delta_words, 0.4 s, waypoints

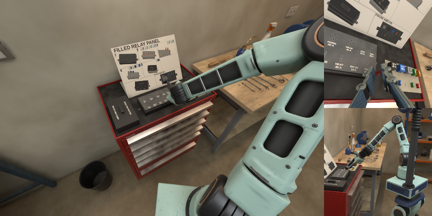R 71 518 557, 1 69 73, 54 -62 57, 18. Camera 609, 0 76 65, 100 0 0

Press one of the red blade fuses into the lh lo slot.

R left 41 up 5 near 13 tipnear 15 ccw 15 tipright 14 close 18
